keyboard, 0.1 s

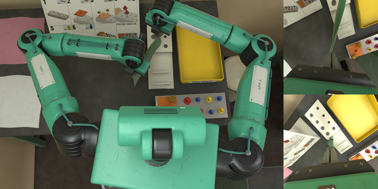R 71 1152 573, -1 100 1, 88 2 -48, 2. L -26 1152 403, 0 100 0, 87 0 -50, 3. Base. Camera 2221, 0 97 26, 100 0 0

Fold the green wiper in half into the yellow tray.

R> x2 L> z3 B 0 0 -0.1
